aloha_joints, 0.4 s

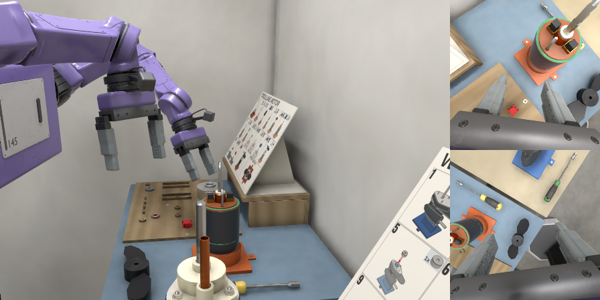R joints 123 46 77 121 -37 -113 -31, 413 -146 335, 13 -11 -98, -63 -77 0, 94. L joints 130 53 38 122 76 42 16, 508 173 200, 39 -30 -87, -62 -79 -1, 56. Torso joints 746. Base. Camera 598 -827 535, -3 97 -26, 100 3 0
[2.276, 0.918, 0.659, 2.121, 1.329, 0.726, 0.286, 0.60, 2.150, 0.801, 1.349, 2.120, -0.645, -1.969, -0.543, 1.00, 0.746, 0.000, 0.000, 0.000]

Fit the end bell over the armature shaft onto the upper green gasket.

[2.267, 0.862, 0.578, 1.903, 1.617, 1.040, -0.338, 0.60, 2.150, 0.802, 1.349, 2.120, -0.645, -1.969, -0.544, 1.00, 0.746, 0.000, 0.000, 0.000]
